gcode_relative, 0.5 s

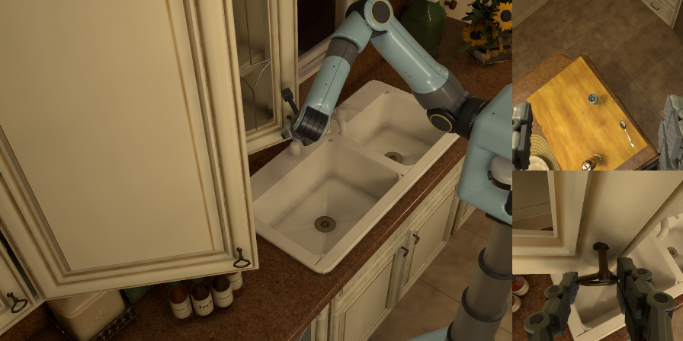R 309 -550 1452, -43 -61 -67, -89 38 23, 37. L 392 572 1656, 64 -18 -75, -55 -79 -28, 104. Camera 1219 226 2442, -51 -52 -69, -67 74 -7

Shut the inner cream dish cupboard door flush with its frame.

T1 G91 G1 X4.8 Y10.7 Z8.8 A0.3 B-2.6 C5.6 S60.5
T2 G91 G1 X-0.2 Y0.5 Z-0.1
